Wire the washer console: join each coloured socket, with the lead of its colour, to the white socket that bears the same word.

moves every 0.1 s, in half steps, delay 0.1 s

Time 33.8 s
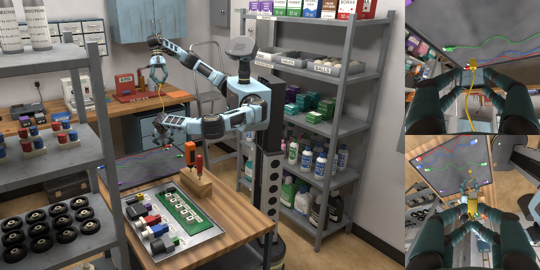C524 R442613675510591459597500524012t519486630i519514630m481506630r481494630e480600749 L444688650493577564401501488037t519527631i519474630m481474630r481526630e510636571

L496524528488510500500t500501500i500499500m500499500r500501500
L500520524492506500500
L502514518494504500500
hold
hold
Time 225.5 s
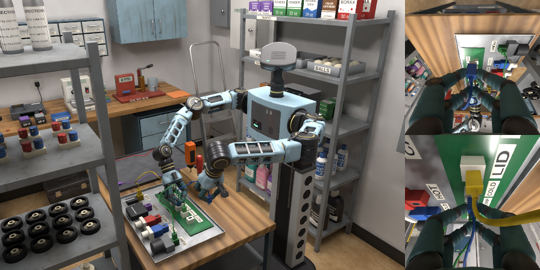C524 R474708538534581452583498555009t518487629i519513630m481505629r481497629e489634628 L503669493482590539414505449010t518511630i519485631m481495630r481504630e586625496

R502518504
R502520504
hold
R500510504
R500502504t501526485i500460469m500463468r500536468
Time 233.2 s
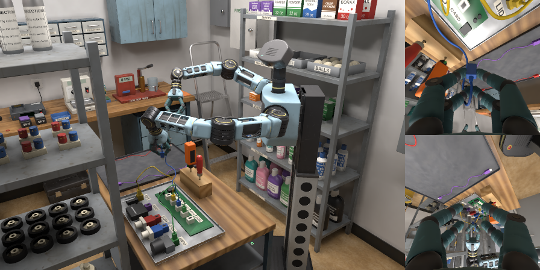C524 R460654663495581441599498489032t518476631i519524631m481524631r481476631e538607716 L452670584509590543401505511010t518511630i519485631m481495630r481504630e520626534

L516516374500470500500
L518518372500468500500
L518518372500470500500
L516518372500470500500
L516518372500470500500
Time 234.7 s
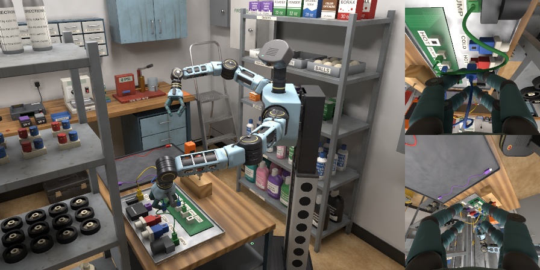C524 R460654663495581441599498489032t518476631i519524631m481524631r481476631e538607716 L459690507481589541414505449010t518511630i519485631m481495630r481504630e542634510

L500556508
L502544504
L504528502
L502516502
hold
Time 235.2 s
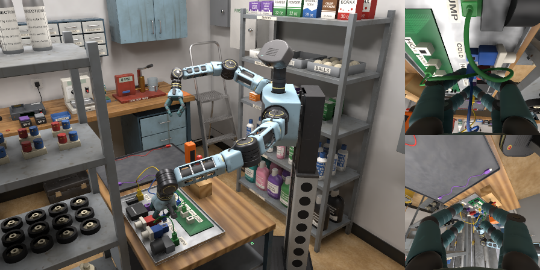C524 R460654663495581441599498489032t518476631i519524631m481524631r481476631e538607716 L459701508481589540415505448010t518511630i519485631m481495630r481504630e541637512

hold
hold
L504498502
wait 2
L502506508
L500514512
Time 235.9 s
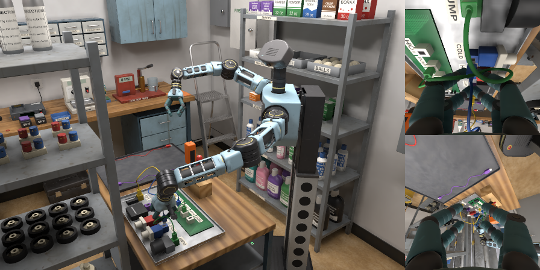C524 R460654663495581441599498489032t518476631i519524631m481524631r481476631e538607716 L459702508481590540415505448010t518511630i519485631m481495630r481504630e540637512

L500520514
L500520512
L500518508
L500514506
L502512504
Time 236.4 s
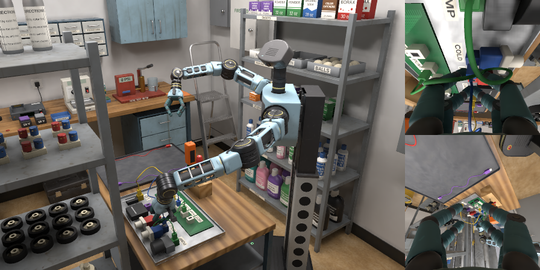C524 R460654663495581441599498489032t518476631i519524631m481524631r481476631e538607716 L458706510481589540414505448010t518511630i519485631m481495630r481504630e539639513

L504510502
L504508502
L502508502
hold
hold
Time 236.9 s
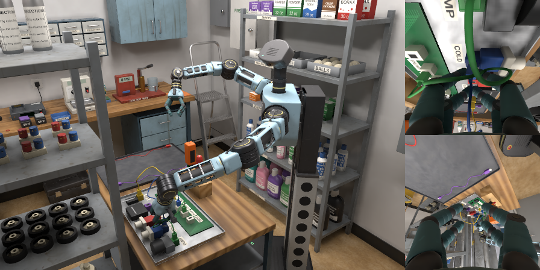C524 R461654663495581441599498489032t518476631i519524631m481524631r481476631e538607715 L458707510481590540415505448010t518511629i519485631m481495630r481504630e539639513

hold
hold
L502508502t501468477i500547458m500542456r500458457
L502512502t501466475i500549455m500543453r500457453
L502518502i500549454m500544452
L502524502
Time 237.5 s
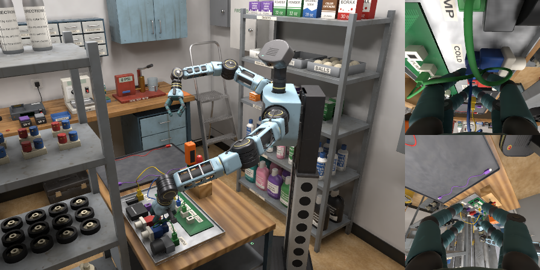C524 R461654663495581441599498489032t518476631i519524631m481524631r481476631e538608715 L458708510481590540415505448010t518510629i519485631m481496630r481504630e538640513

L502526502
hold
L502524502
L502518502
hold
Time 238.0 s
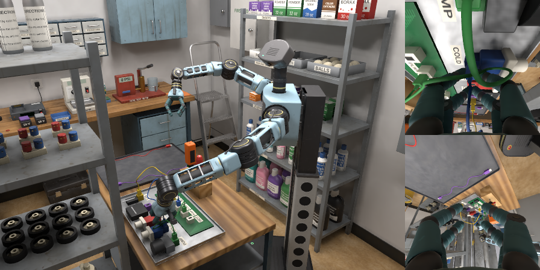C524 R461654664495581441599498489032t518476631i519524631m481524631r481476631e538608715 L458709511481590540414505448009t518510628i519485631m481496630r481504630e538640514

hold
hold
L504510500
L504504500
L504496500
L504490500
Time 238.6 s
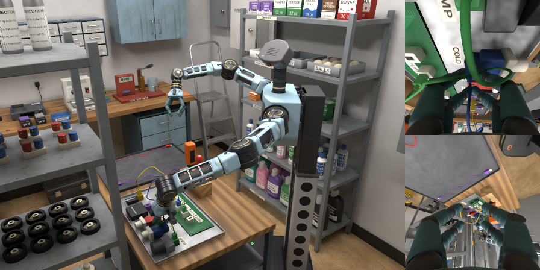C524 R461654664495581441599498489032t518476631i519524631m481524631r481476631e538608715 L458709511481590540414505449009t518510628i519485631m481496630r481504630e538640514

L504490500
L504490500
hold
hold
hold
R514498500502504500500t501504499i500493498m500494499r500506499 L504504502
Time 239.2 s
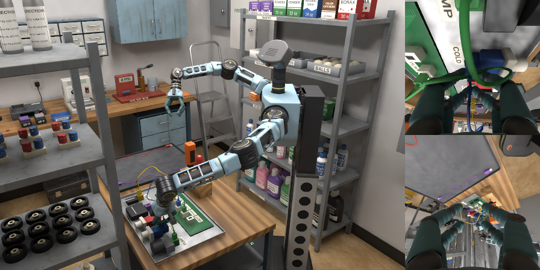C524 R460654663495581441599498489032t518476631i519524631m481524631r481476631e538607716 L458709510481589541414505449009t519510628i519484631m481496630r481504630e539640513

R526496496504510498500t501517494i500473489m500475490r500526490 L504518502
R542496490508518494500t500508498i500487496m500488497r500512497 L504520502
R554496484510526490500t500519492i500472486m500472486r500529486 L504518502
R564498478512532488500t500492504i500514505m500512505r500487505e544462528 L504510500
R570496476514536488500t500490504e546464528 L504502500t500468477i500549455m500543453
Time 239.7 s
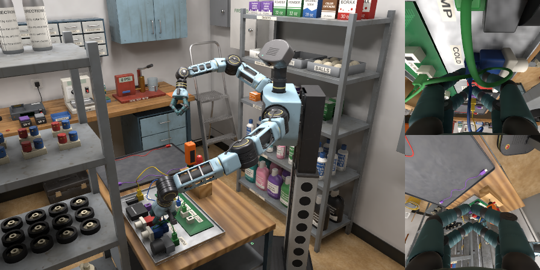C524 R467653662491583445598496479000t519489627i519505625m481507626r481494626e543602719 L458709511480589540414504448009t518510628i519485631m481496630r481504630e538641514

R574494474514536488500e546464520 L504498500t500476486i500541470m500534470r500466470
R576492474514536488500e542464512 L504498500t500496498i500517492m500507493r500493493
R578492474514536488500e538464504 Lt500512502i500494500m500484501r500517501
R578492476514538488500e532468500 L504498500t500514503i500491501m500481502r500519502
R574494478514536488500e528466492 Lt500514502i500489500
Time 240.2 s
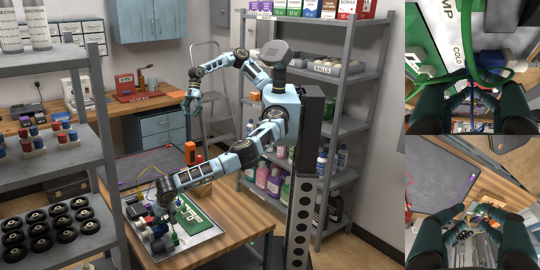C524 R484652656484590459586492449025t519479631i519521631m481520631r481479631e553593724 L458709510481590540414505448017t518516629i519483630m481490629r481510629e538640513

R566494480512532488500 L502496502t500507501i500492500
R552494486510524490500 L504492500i500497500
R538496492508518492500e510484490 L506484496i500501500m500498500
R522498498 L510468488t500499500i500501500
L512452482i500501500
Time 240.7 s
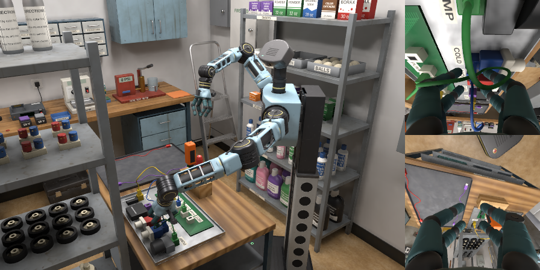C524 R496651652483594471572491431026t519479631i519521631m481521631r481479631e560586722 L458707509481590540415505448034t518525631i519475631m481476631r481523631e539640513

L516432472
L520418466
L526406460
L530398458
L534390458
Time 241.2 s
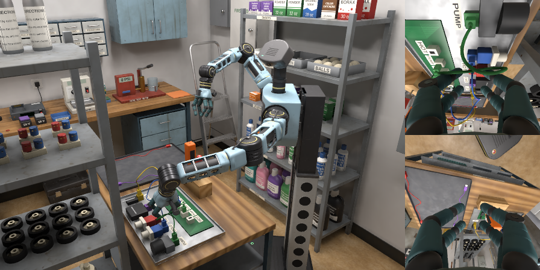C524 R497651652484594471572491431026t519479631i519521631m481521631r481479631e560586722 L462691502481589540415505448033t518525631i519476631m481476631r481523631e543635510

L536386458t500504500i500496500m500496500r500505500
L532384466
R502500502 L528390482500502500500r500504500
L520406516500506500500
L514426550500510500500
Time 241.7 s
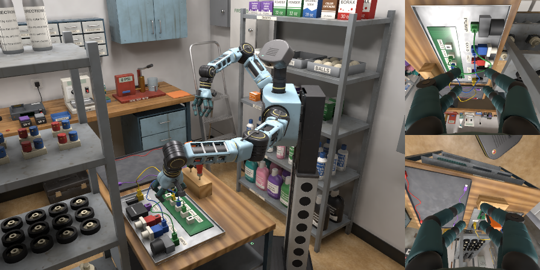C524 R497651652484594471572491431026t519479631i519521631m481521631r481479631e559586722 L468666494480589540414504448040t518528631i519472631m481472631r481528631e546629509

L510450586500516500500
L508470612500520500500
L508484626502522500500
L508490632502522502500
L508490634502522502500e504498500
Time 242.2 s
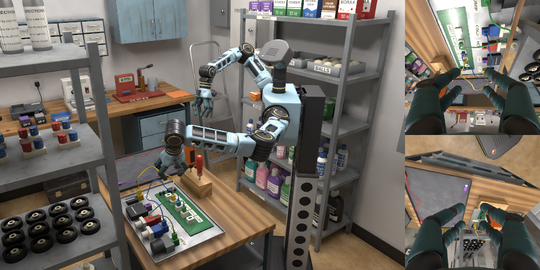C524 R497652652484594471572491431026t519479631i519521631m481521631r481479631e559586722 L470657515485590542409504460041t518528631i519472631m481472631r481528631e550628507

L508490634504524502500e494492504
L510490634504524502500
L510492634504524502500
L508490636502524502500
L508490634502522500500
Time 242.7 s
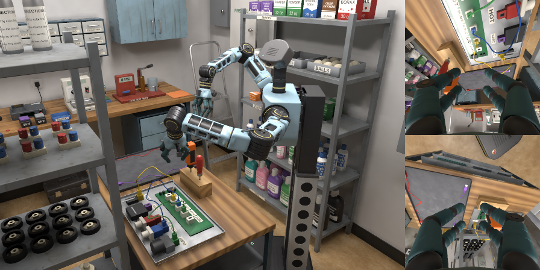C524 R497652652484594471572491431026t519479631i519521631m481521631r481479631e559586722 L471655544491589545403502476041t518528631i519472631m481472631r481528631e549627507

L508490634502522500500
L508490634502522502500e452482532
L508490636504524502500e448480538
L508490636504524502500e446476544
L508492636502522502500
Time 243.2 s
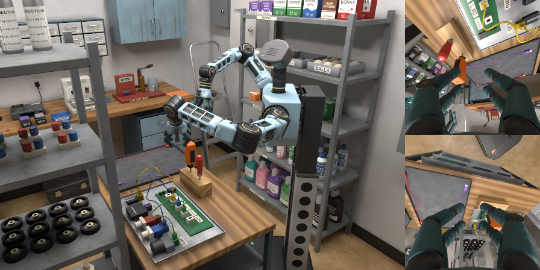C524 R496652652484594471572491431026t519479631i519521631m481521631r481479631e559586721 L472653574499589546400502494041t518528631i519472631m481472631r481528631e540624513

L508490634502522502500
L508490630502522502500
L508492620504520502500
L508494596502516502500
L506496568502510500500
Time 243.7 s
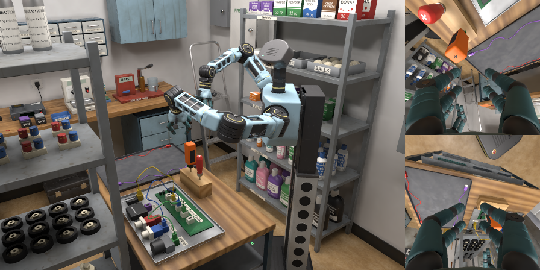C524 R496652652484594471572491431026t519479631i519521631m481521631r481479631e559586721 L473651599505589546400500509041t518528631i519472631m481472631r481528631e527619525

L504496538502506500500
hold
hold
hold
hold
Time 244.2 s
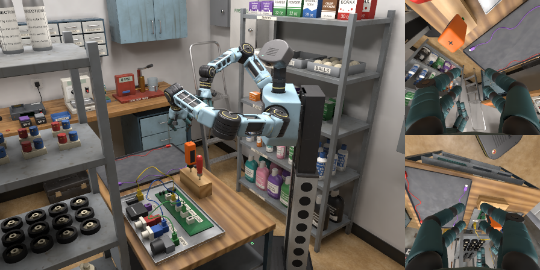C524 R497652652484594471572491431026t519479631i519521631m481521631r481479631e559586721 L473651608507588546401500514041t518528631i519472631m481472631r481528631e523619531

B501499501
B506493509
B515482525
B526471541
B534463551
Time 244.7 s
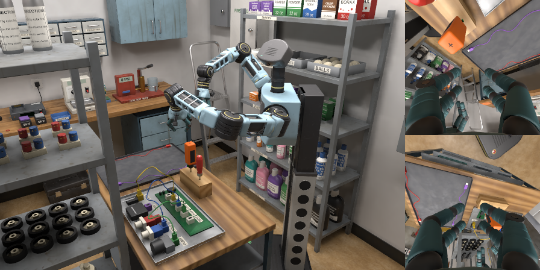C524 R493651651485594471575492435026t519479631i519521631m481521631r481479631e554586724 L472650606504588547400500509041t518528631i519472631m481472631r481528631e524619532

B536460554
B533463551
B526471541
B516482525
hold
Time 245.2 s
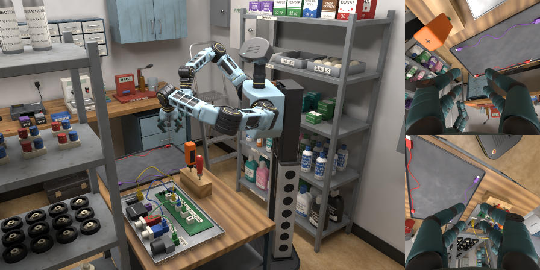C524 R473652654491594468585490449026t519479631i519521631m481521631r481479631e522586734 L460651606497588546400501492041t518528631i519472631m481472631r481528631e527619539

hold
L508498498
hold
hold
hold
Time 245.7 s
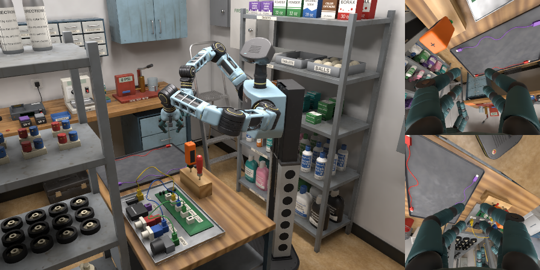C524 R474651652491594468586492449026t519479631i519521631m481521631r481479631e519586734 L462651604496588547400500491041t518528631i519472631m481472631r481528631e527619540

hold
hold
hold
hold
hold
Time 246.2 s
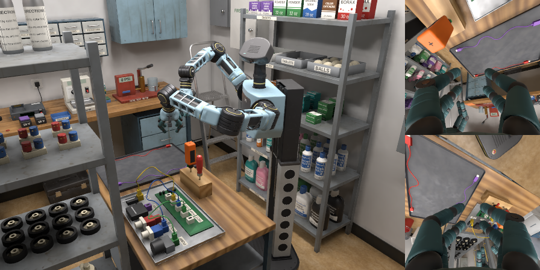C524 R474651652491594468586491449026t519479631i519521631m481521631r481479631e519586734 L461651604496588547400500491041t518528631i519472631m481472631r481528631e527619540

hold
R502512498502504500500 L502498490t500504500i500496500m500496500r500504500
R504526490504510498500 L504498476
R504550480508518496500 L506498460
R502572472510526494500 L506500450
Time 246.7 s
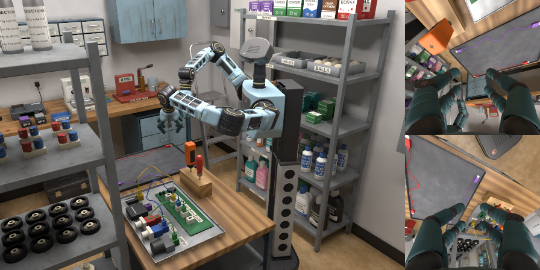C524 R473655652490595470584491446026t519479631i519521631m481521631r481479631e518586733 L461651602496588547400500491047t518532631i519469631m481469631r481531631e528619539

R502590468512532494500 L504500452
R500600464512534494500 L504500462
R502604464514536494500 L504500478
R502606464514536494500
R502606462514536494500 L502498500
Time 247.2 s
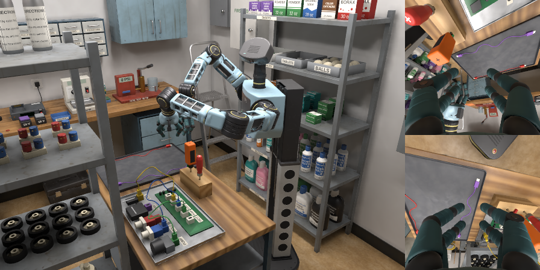C524 R473676644490598483567494426026t519479631i519521631m481521631r481479631e512586715 L462651593496588547400500491048t518532631i519468631m481468631r481532631e531620536

R502604464514536494500
R502598468512532494500e468554414
R502588474510528496500e468558436
R502572484506518496500e470556462
R502556492502510498500e474548480
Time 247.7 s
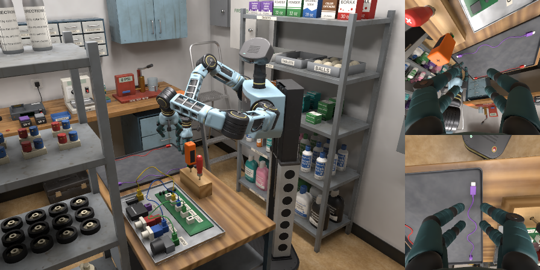C524 R473697637492600494548499412026t519479631i519521631m481521631r481479631e506595694 L462651593496588547400500491048t518532631i519468631m481468631r481532631e531620536

R502538498500504500500e482534492
R502524500e488522496
hold
R502504502
hold
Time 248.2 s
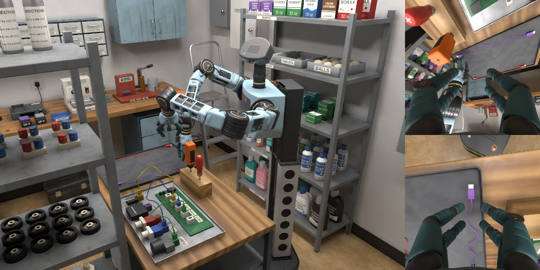C524 R473705635492600496544500410026t519479631i519521631m481521631r481479631e502602691 L462651593496588547400500491048t518532631i519468631m481468631r481532631e532620536

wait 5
R502498504
hold
hold
hold
R496506500498496504500
R490512500494490510500e492512506
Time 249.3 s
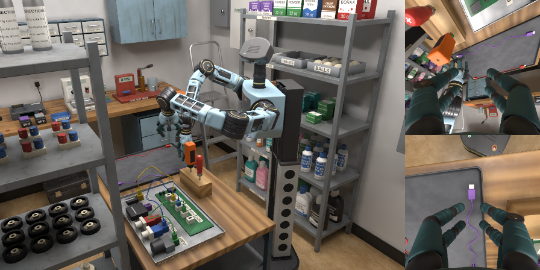C524 R473706636492600496544500410026t519479631i519521631m481521631r481479631e502601692 L462651593496588547400500491048t518532631i519468631m481468631r481532631e531620536

R482522498488480518500e488516514
R476528498484474522500e486520518
R472532496484470526500e486522516
R474534496484470524500e486524512
R482532498488478520500e488524508
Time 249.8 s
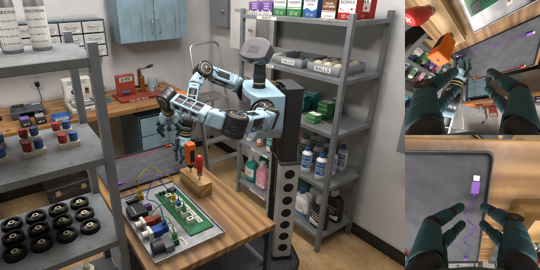C524 R468711635481597486557499418026t519479631i519521631m481521631r481479631e500604694 L462651593496588547400500491048t518532631i519468631m481468631r481532631e531620536

R490530498492486512500e488526504
R496526500496492506500e490524502
R498522502e490524504
R500518504e490522508
R498512508e490520514
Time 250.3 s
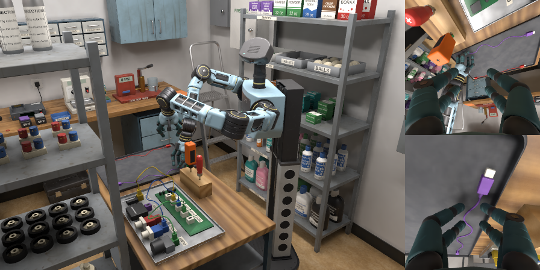C524 R465717634475594478566500425026t519479631i519521631m481521631r481479631e498609695 L462651593496588547400500491048t518532631i519468631m481468631r481532631e532620536

R490504514e490518522
R484502520e490518530
R476502526e488526540
R474500530e488528548
R476490526t500498501e490526550
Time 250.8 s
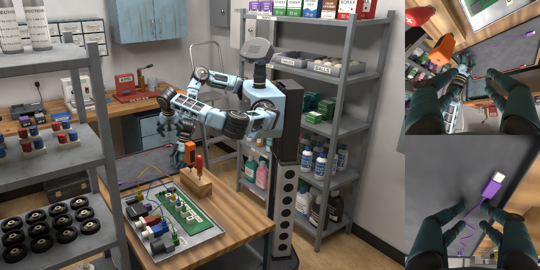C524 R463719636475594478566500425025t519480631i519521631m481521631r481479631e495613700 L462651593496588547400500491048t518532631i519468631m481468631r481532631e531620536

R486478520500502500500e494518546
R502468510502508496500t500499500e496514536
R518462502506516492500e498508524
R532462496510524484500t500501500e498508508
R540464492512530480500e500500492
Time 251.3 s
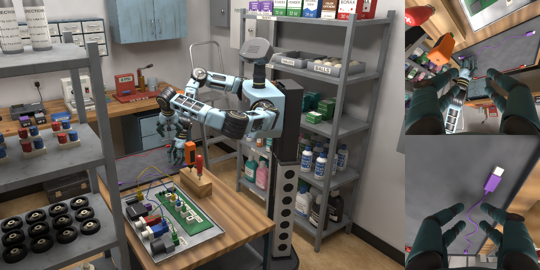C524 R460714640476595480563499422027t519478631i519521631m481521631r481479631e494617710 L462651593496588547400500491048t518532631i519468631m481468631r481532631e532620536

R544468490512534478500
R544470490514534478500
R540474492512530480500
R532480496510522484500
R520488498
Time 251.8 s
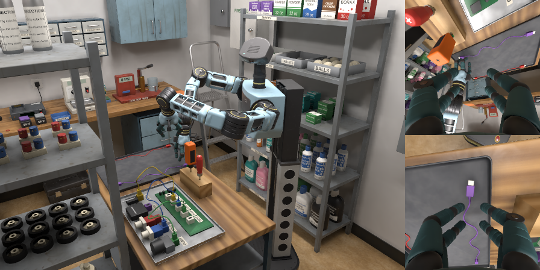C524 R469707638488599494542500409026t519479631i519521631m481521631r481479631e494615706 L462651593496588547400500491048t518532631i519468631m481468631r481532631e532620536

R510494500502506496500
hold
hold
hold
R498512506
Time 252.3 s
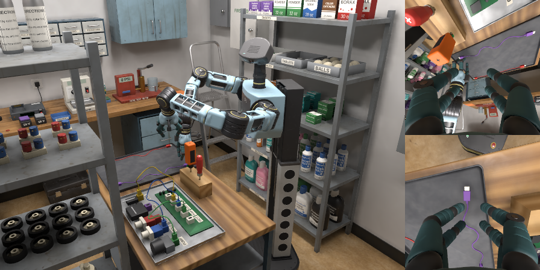C524 R472705637492600497536500407026t519479631i519521631m481521631r481479631e495615705 L462651593496588547400500491048t518532631i519468631m481468631r481532631e532620536

R496526510500502500500
R492544516500506500500
R490556518500508500500
R492558516
R498552510
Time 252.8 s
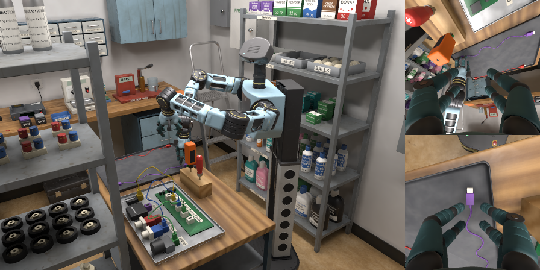C524 R470714640492600498533500406026t519479631i519521631m481521631r481479631e494619704 L462651593496588547400500491048t518532631i519468631m481468631r481532631e532620536

R500536504
R502522502
R502510502
hold
hold
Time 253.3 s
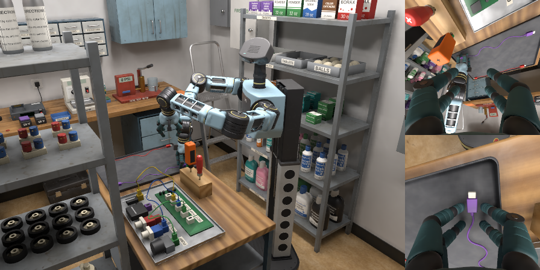C524 R470720640492600498533501406026t519479631i519521631m481521631r481479631e493623703 L462651593496588547400500491048t518532631i519468631m481468631r481532631e532620536

Rt500505500i500496500m500495500r500505500
hold
Rt500505500i500496500m500495500r500506500
Rt500505500i500496500m500495500r500506500
Rt500505500i500496500m500495500r500506500
Rt500505500i500496500m500495500r500506500
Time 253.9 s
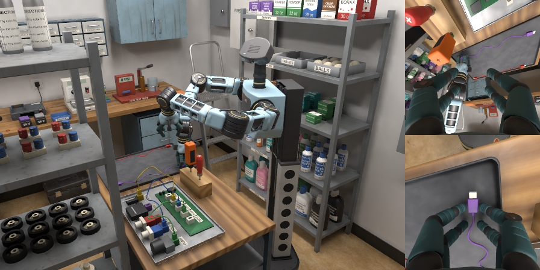C524 R469720640492600498533501406019t518483631i519518631m481515631r481485631e493623703 L462651593496588547400500491048t518532631i519468631m481468631r481532631e531620536

Rt500506500i500496500m500495500r500506500
Rt500501500i500501500m500495500r500506500
Rm500495500r500506500
Rm500495500
Rt500504499i500496499m500497499r500503498
